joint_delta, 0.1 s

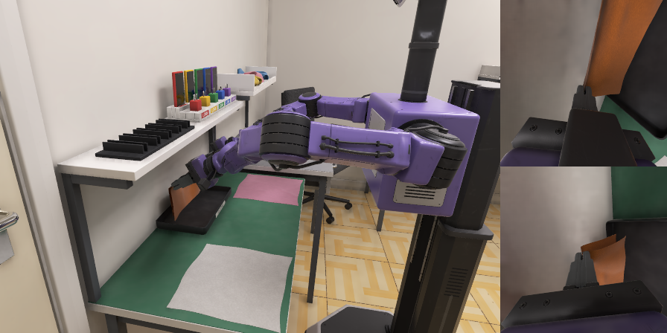R joints 89 40 76 97 6 65 160, 690 -158 861, 87 -1 -50, -50 1 -87, 2. L joints 101 20 60 88 -130 -64 29, 694 58 860, 87 -1 -50, -50 1 -87, 2. Torso joints 646. Base. Camera 310 873 1254, 18 -92 -35, -98 -19 2

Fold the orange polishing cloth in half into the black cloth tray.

R491482504463501480503498 L489486499462488524489498 B500500500
